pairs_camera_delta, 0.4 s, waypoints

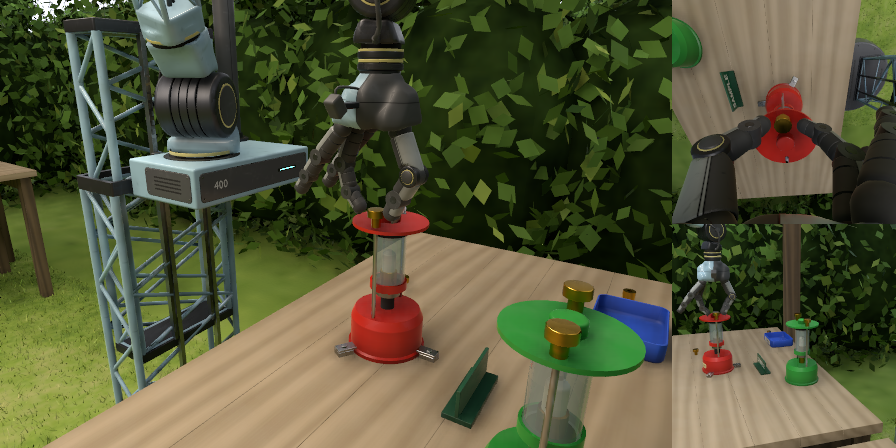R 56 -31 668, -1 95 31, -73 -22 65, 35, tips 0 -30 176, 30 119 162, 0 28 178, -30 119 161. Camera 426, 0 -95 -31

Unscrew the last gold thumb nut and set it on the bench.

position x=+1 y=-3 z=+0 rotation rx=-0.2 ry=+43.0 rz=+14.3 grip=-1 thumb thumb_x=+0 thumb_y=+0 thumb_z=+0 index index_x=+0 index_y=+5 index_z=-4 middle middle_x=+0 middle_y=+0 middle_z=+0 ring ring_x=+0 ring_y=+5 ring_z=-4
